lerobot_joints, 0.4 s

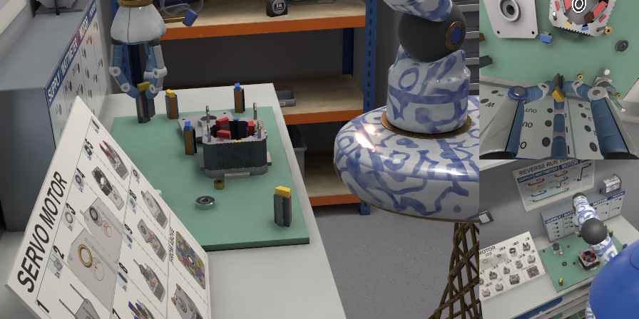R joints -30 34 -46 88 26 68 -93, 556 -13 162, 1 0 -100, 31 95 1, 17, tips 0 -17 146, 13 8 146, -14 8 147. Torso joints 536. Base. Camera 451 1180 583, -4 -90 -43, -100 7 -5
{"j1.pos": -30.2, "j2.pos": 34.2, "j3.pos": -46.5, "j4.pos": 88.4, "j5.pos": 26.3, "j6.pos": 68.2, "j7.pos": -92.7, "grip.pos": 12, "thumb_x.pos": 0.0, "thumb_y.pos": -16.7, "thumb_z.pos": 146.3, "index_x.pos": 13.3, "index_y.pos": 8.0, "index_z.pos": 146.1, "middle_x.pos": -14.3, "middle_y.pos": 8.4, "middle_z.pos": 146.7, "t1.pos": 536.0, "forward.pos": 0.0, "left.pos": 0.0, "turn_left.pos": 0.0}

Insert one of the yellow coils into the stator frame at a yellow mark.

{"j1.pos": -46.6, "j2.pos": 22.8, "j3.pos": -56.4, "j4.pos": 104.2, "j5.pos": 20.9, "j6.pos": 64.3, "j7.pos": -71.4, "grip.pos": 1, "thumb_x.pos": 0.0, "thumb_y.pos": 0.2, "thumb_z.pos": 137.4, "index_x.pos": -6.5, "index_y.pos": -3.0, "index_z.pos": 133.3, "middle_x.pos": 7.7, "middle_y.pos": -5.5, "middle_z.pos": 132.8, "t1.pos": 535.8, "forward.pos": 0.0, "left.pos": 0.0, "turn_left.pos": 0.0}
